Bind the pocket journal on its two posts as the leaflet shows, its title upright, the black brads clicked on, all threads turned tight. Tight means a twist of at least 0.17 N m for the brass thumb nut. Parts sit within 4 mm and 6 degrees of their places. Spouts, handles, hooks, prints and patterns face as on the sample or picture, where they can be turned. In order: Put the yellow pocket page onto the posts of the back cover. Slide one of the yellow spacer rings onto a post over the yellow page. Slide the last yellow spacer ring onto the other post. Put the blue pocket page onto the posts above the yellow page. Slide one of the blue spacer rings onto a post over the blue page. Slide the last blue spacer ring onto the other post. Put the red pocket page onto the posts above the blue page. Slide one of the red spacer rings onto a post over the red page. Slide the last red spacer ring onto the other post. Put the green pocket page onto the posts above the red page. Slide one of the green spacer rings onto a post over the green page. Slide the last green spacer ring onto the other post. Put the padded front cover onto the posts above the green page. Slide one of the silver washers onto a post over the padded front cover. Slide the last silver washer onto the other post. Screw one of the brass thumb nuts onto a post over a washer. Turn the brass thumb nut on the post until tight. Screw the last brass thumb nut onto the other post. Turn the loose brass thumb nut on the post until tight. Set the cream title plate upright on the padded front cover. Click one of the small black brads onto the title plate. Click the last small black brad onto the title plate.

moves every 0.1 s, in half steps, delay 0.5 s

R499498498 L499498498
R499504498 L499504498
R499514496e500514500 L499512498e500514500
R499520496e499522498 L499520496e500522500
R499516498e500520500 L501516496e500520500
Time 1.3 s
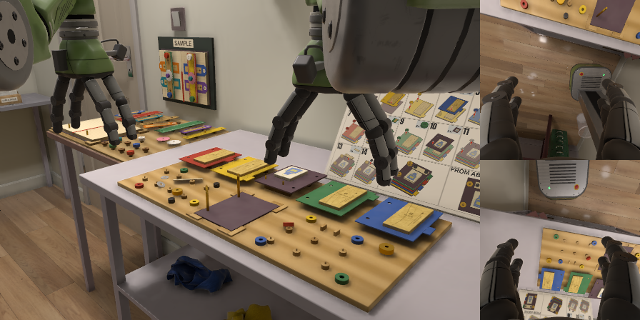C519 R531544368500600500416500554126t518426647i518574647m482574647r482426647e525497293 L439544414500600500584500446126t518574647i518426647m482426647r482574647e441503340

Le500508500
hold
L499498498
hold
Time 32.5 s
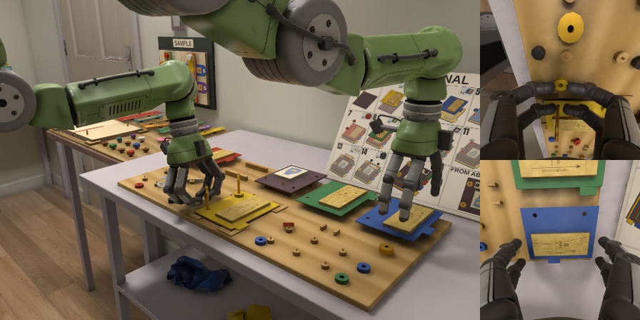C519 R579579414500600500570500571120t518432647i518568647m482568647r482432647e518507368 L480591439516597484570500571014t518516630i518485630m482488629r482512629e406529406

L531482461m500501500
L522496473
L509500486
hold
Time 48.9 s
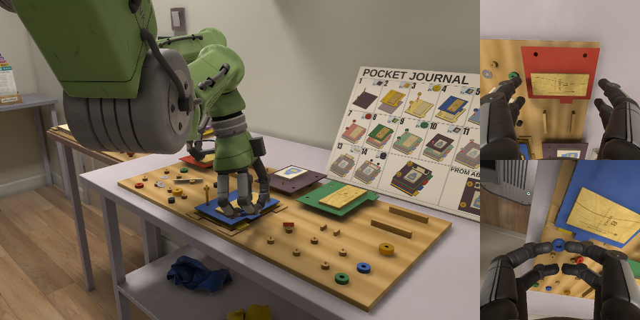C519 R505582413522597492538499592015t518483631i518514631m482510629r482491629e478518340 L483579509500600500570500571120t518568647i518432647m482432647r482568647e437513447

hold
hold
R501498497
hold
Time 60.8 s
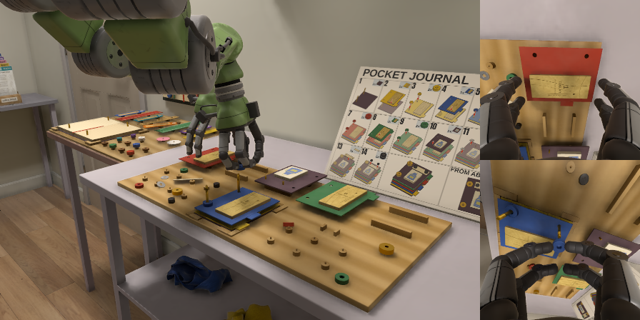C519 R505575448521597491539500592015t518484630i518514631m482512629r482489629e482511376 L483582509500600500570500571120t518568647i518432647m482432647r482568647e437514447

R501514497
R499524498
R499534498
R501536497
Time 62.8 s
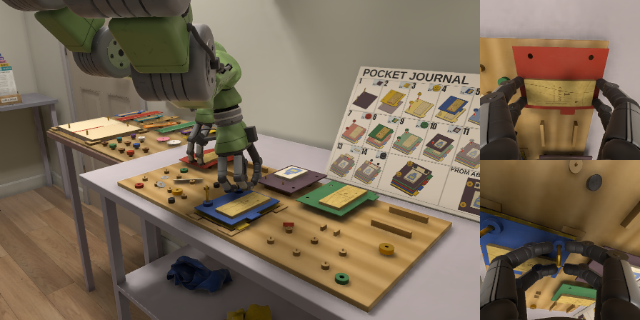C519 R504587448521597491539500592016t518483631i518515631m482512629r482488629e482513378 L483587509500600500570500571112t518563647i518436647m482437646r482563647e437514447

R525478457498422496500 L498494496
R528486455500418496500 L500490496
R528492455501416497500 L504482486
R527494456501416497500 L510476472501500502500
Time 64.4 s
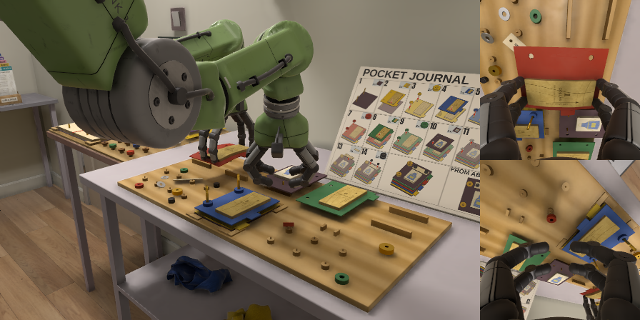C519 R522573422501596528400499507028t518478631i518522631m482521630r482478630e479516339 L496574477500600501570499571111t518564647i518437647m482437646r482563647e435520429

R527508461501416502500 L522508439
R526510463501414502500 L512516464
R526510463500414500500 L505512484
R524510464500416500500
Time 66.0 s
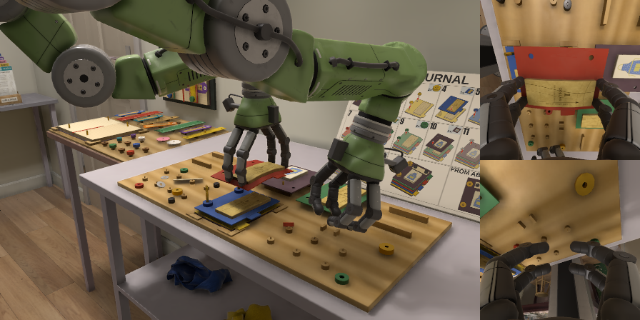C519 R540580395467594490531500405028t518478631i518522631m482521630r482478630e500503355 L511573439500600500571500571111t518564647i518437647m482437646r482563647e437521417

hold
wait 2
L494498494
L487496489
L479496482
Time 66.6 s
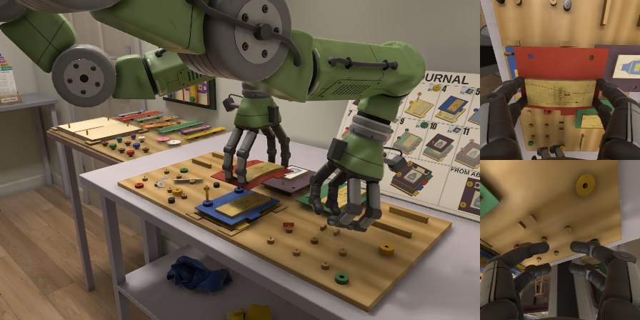C519 R540580395468594489531500405028t518478631i518522631m482521630r482478630e500503355 L511573440500600500571500571111t518564647i518437647m482437646r482563647e437521417

L473498476
L471500472
L472502474500498500500
L476504481
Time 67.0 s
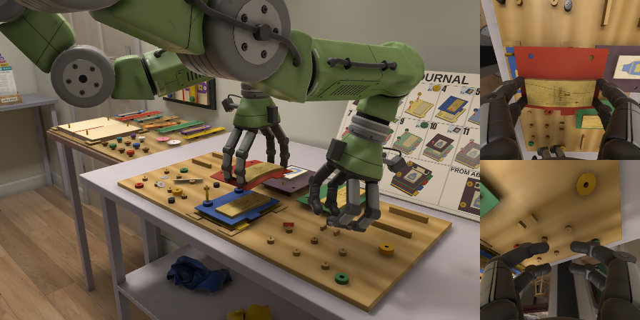C519 R539580395468594489531500405028t518478631i518522631m482521630r482478630e500504355 L510573439500600500571500571111t518564647i518437647m482437646r482563647e437521416

L484506488
L492508493
L496506497
L499504498
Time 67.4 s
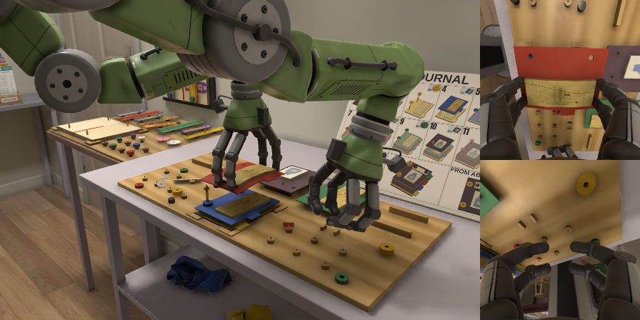C519 R539580395468594489531500405028t518478631i518522631m482521630r482478630e500504355 L505572434500600500571500571111t518564647i518437647m482437646r482563647e432523414

L500506500
L497508499
L496512500
L497524499
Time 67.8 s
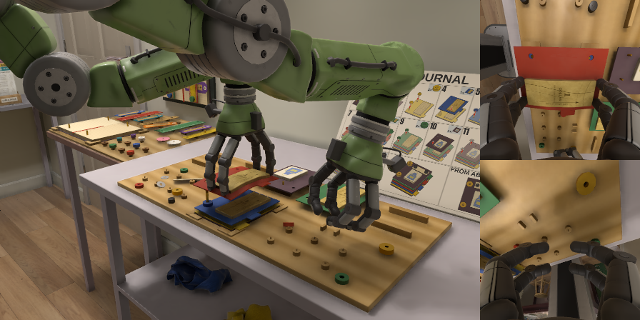C519 R539580395468594489531500405028t518478631i518522631m482521630r482478630e500504355 L502574432500600500570500571111t518564647i518437647m482437646r482563647e428524413

L498536501
L497536499
L497530499
L497518499
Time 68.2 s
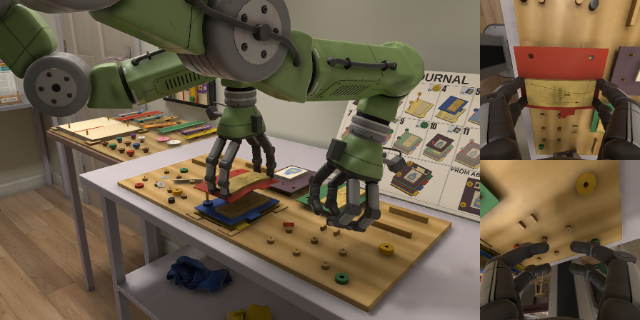C519 R539580395468594489531500405028t518478631i518522631m482521630r482478630e500504355 L502576432500600500570500571111t518564647i518437647m482437646r482563647e428524413

Lt500499500i500503500m500504500r500496500
hold
R500498500 Lm500504501
L499502498r500496501
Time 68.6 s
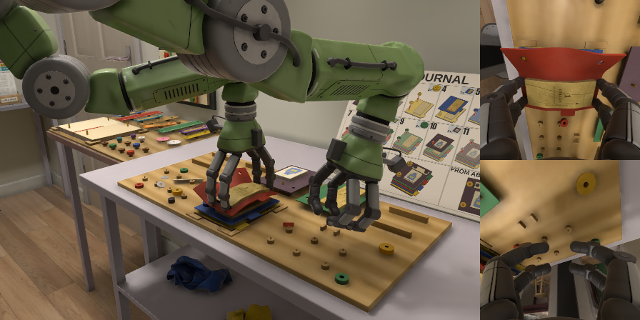C519 R539580395468594489531500405028t518478631i518522631m482521630r482478630e500504355 L502582432500600500570500571111t518564647i518437647m482438647r482563647e428525413

L499496498
L499490498
L497484499
L497480499
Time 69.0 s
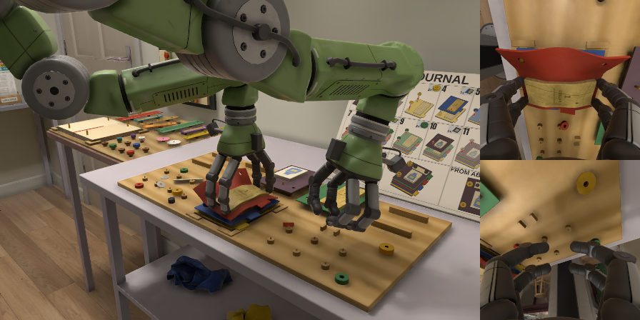C519 R539580395468594489531500405028t518478631i518522631m482521630r482478630e500504355 L502584432500600500570500571110t518564647i518437646m482438646r482562646e428525413

L497478499
L497476499t500497501i500503501m500502500r500498500
L498478501
L498482501
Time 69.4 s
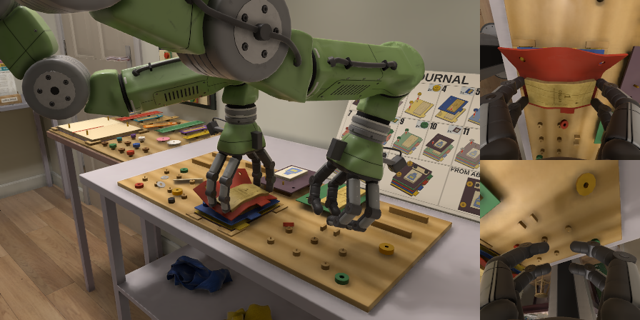C519 R540580395468594489531500405028t518478631i518522631m482521630r482478630e500504355 L502582432500600500570500571110t518563647i518438646m482439647r482561647e428525413

L499486498
L499488498
L497490499
hold
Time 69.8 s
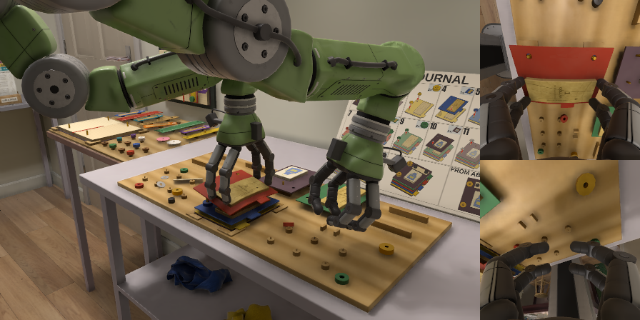C519 R540580395468594489531500405028t518478631i518522631m482521630r482478630e500503355 L502578432500600500570500571110t518564647i518437647m482442647r482558647e428525412

L497496499
hold
hold
hold
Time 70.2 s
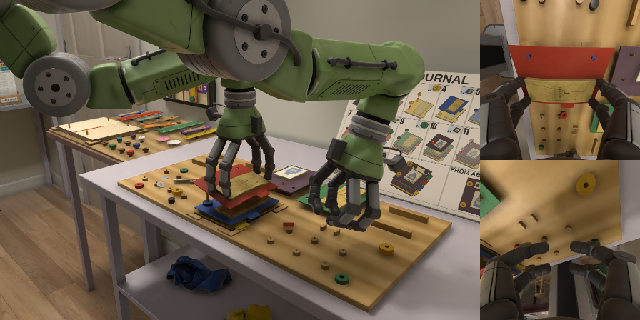C519 R540580395468594489531500405028t518478631i518522631m482521630r482478630e500503355 L502575432500600500570500571110t518563647i518437647m482443647r482558647e428524413

L498498501494500494500
L496498502489500488500
L496498502485500485500
L496496502485500485500
L496496502489500488500
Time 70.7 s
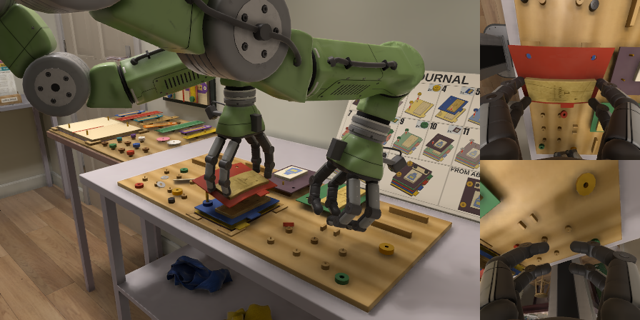C519 R539580395468594489531500405028t518478631i518522631m482521630r482478630e500503355 L502575432500600500570500571110t518563647i518437647m482443647r482558647e428524413

L496498502490500490500
hold
hold
hold
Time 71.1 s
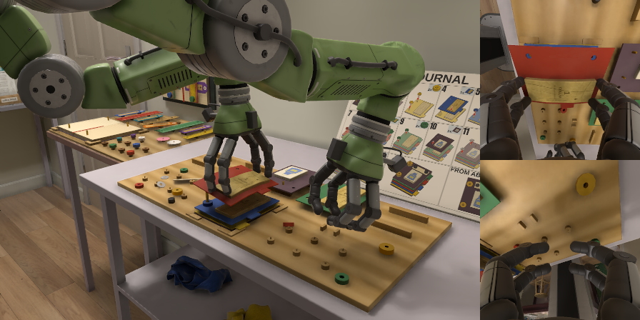C519 R540580395468594489531500405028t518478631i518522631m482521630r482478630e500503355 L502574432508599492570500571110t518563647i518437647m482443647r482558647e425525413

hold
L496500497
L496502497
L497504499
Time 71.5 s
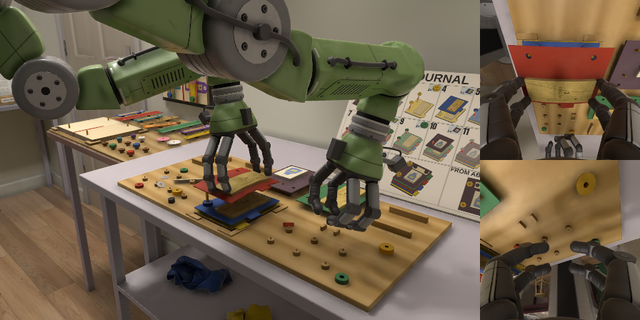C519 R539580395468594489531500405028t518478631i518522631m482521630r482478630e500503355 L502574432514598486570500571110t518563647i518437647m482443647r482558647e423525413

L498506501
L498506501
L497506499
L499506498
L499508498
L497508499
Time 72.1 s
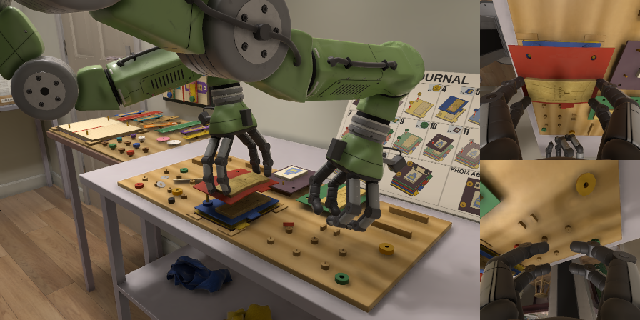C519 R539580395468594489531500405028t518478631i518522631m482521630r482478630e500503355 L502575432514598487570500571110t518563647i518437647m482443647r482558647e422525413

hold
L497502499
hold
hold
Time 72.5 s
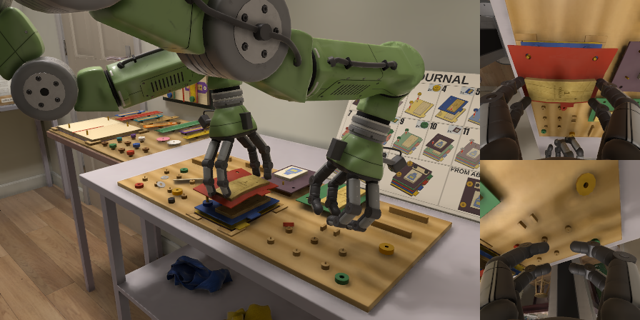C519 R540580395468594489531500405028t518478631i518522631m482521630r482478630e500503355 L502576432514598486570500571110t518563647i518437647m482443647r482558647e422526413

L497504499
L497508499
L499514498
L499516498
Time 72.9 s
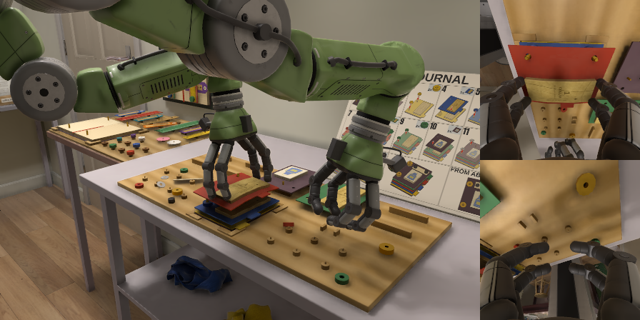C519 R539580395468594489531500405028t518478631i518522631m482521630r482478630e500503355 L502578432514598486570500571110t518563647i518437647m482443647r482558647e422526413

L497516499
L498516501
L498512501
L497508499
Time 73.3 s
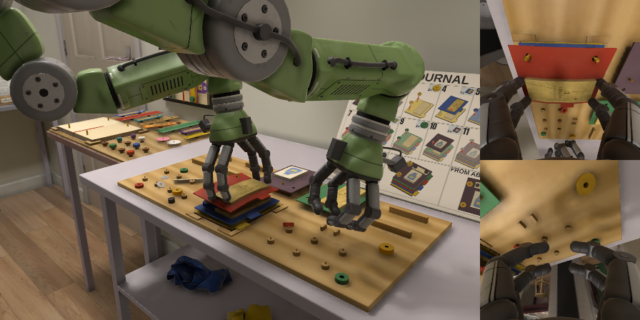C519 R539580395468594489531500405028t518478631i518522631m482521630r482478630e500503355 L502579432514598487570500571110t518563647i518437647m482443647r482558647e422526413

L497504499
hold
hold
R492500506500488500500 Lt500499500i500502500
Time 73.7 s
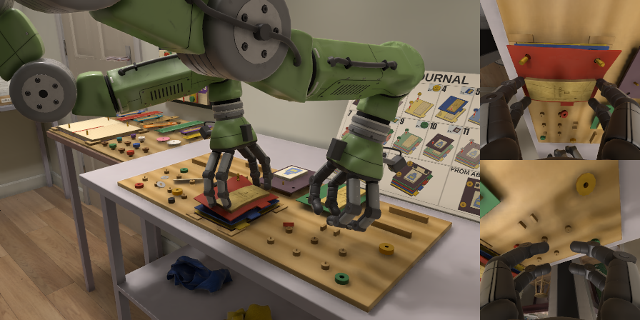C519 R539580395468594489531500405028t518478631i518522631m482521630r482478630e500503355 L502582432514598486570500571110t518563647i518437647m482443647r482558647e422526413

R482502514500474500500 Lt500501500i500501500
R473506526500458500500e498488522 Li500499500m500499500r500501500e500502500
R464508535500444500500 Lt500502500i500498500m500498500r500502500
R456508541500430500500 Lt500502500i500497500m500497500r500503500
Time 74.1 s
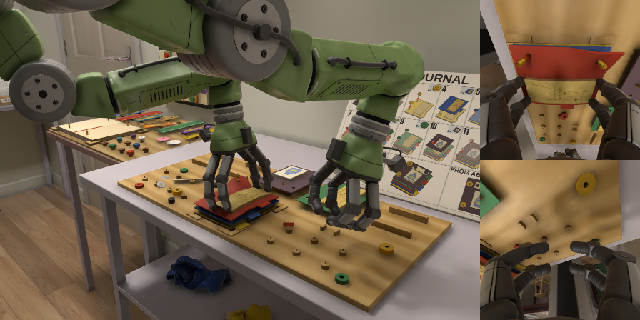C519 R539580395468594489531500405028t518478631i518522631m482521630r482478630e500503355 L502583432514598486570500571110t518563647i518437647m482443647r482558647e421526413

R451510544500424500500 Lt500503500i500497500m500496500r500504500
R453510543500426500500 L497500499t500504500i500496500m500490500r500510500
R457510539501436502500 L499498498i500498500m500490499r500510499
R469506528503452501500 L499494498m500494499r500505499
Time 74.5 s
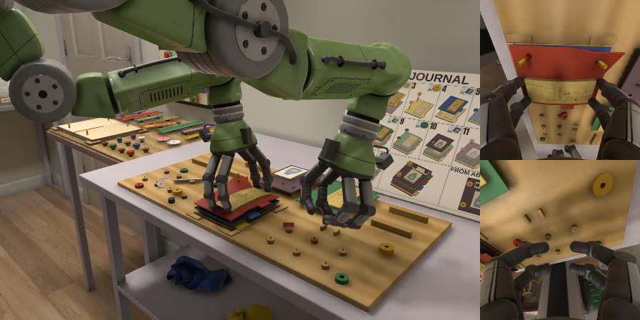C519 R536581398470594484547500412028t518478631i518522631m482521630r482478630e500502358 L502583432514598486570500571112t518564647i518437646m482443647r482558647e421527413

R477504517502466499500 L499490498m500499500
R488502507500482500500 L499488498r500499500
L499484498t500499500m500501500
L496474502500498500500
